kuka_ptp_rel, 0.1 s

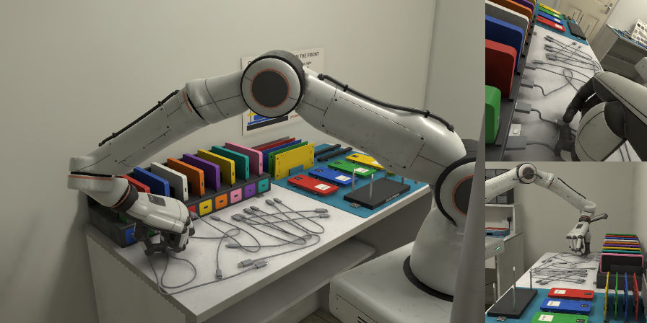R joints -44 58 65 -62 109 125, 581 319 7, 15 -10 -98, -26 -96 6, 0, tips 24 51 154, 26 78 157, 9 64 89, -14 61 80, -31 59 73. Torso joints 518. Base. Camera -317 684 572, 79 -51 -34, -55 -84 -2

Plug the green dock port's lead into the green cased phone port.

PTP_REL {A1 0.01, A2 0.14, A3 0.04, A4 0.11, A5 -0.23, A6 0.19}
